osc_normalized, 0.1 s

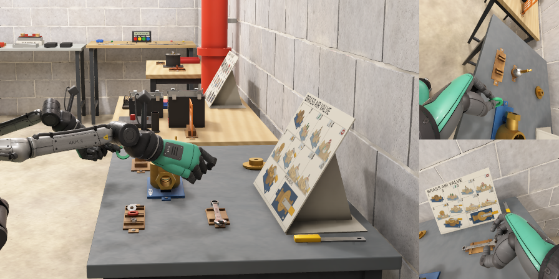R 546 -294 146, 40 69 -60, 86 -50 0, 22, tips 16 21 107, 17 72 107, 6 43 74, -10 40 66, -21 39 60. L 430 199 87, 90 -26 -35, 2 -78 63, 0, tips 17 -39 124, 18 -54 126, 6 -45 62, -10 -43 56, -22 -42 51. Base. Camera 190 -1790 534, 25 95 -20, 97 -25 0

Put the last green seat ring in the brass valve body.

[0.000, 0.000, 0.000, 0.000, 0.000, 0.000, 0.54, 0.000, 0.000, 0.000, 0.000, 0.000, 0.000, 0.000, 0.000, 0.000, 0.000, 0.000, 0.000, 0.000, 0.000, 0.000, 0.035, -0.028, 0.028, 0.110, 0.041, -0.030, 1.00, 0.000, 0.000, 0.000, 0.000, 0.000, 0.000, 0.000, 0.000, 0.000, 0.000, 0.000, 0.000, 0.000, 0.000, 0.000, 0.000, 0.000, 0.000]
